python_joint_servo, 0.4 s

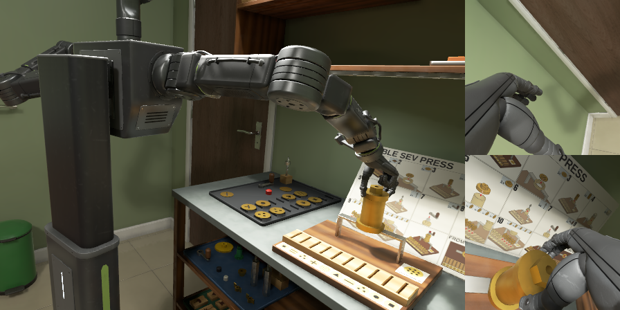R joints 74 102 -95 100 59 -43 54, 389 -603 1027, -1 2 -100, 78 -62 -2, 58, tips 13 5 104, 20 75 105, 6 76 105, -8 34 49, -18 34 44. L joints 116 129 -84 117 77 -64 10, 294 608 1241, 31 14 -94, -85 -40 -34, 81, tips 13 10 103, 18 -89 104, 3 -90 105, -11 -90 102, -24 -88 86. Torso joints 841. Base. Camera -476 -766 1304, 78 58 -24, 61 -79 6
right.servo_j([1.295, 1.779, -1.657, 1.745, 1.038, -0.751, 0.941])
right.gripper.move(0.058)
right.move_thumb(0.013, 0.005, 0.104)
right.move_index(0.020, 0.075, 0.105)
right.move_middle(0.006, 0.076, 0.105)
right.move_ring(-0.008, 0.034, 0.049)
right.move_little(-0.018, 0.034, 0.044)
left.servo_j([2.023, 2.259, -1.468, 2.042, 1.337, -1.124, 0.178])
left.gripper.move(0.081)
left.move_thumb(0.013, 0.010, 0.103)
left.move_index(0.018, -0.089, 0.104)
left.move_middle(0.003, -0.090, 0.105)
left.move_ring(-0.011, -0.090, 0.102)
left.move_little(-0.024, -0.088, 0.086)
torso.move(0.841)
base.move(0.000, 0.000, 0.000)

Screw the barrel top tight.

right.servo_j([1.298, 1.694, -1.638, 1.781, 0.838, -1.098, 1.507])
right.gripper.move(0.043)
right.move_thumb(0.014, 0.021, 0.103)
right.move_index(0.019, 0.066, 0.105)
right.move_middle(0.006, 0.066, 0.104)
right.move_ring(-0.008, 0.035, 0.047)
left.servo_j([2.023, 2.260, -1.467, 2.042, 1.338, -1.124, 0.177])
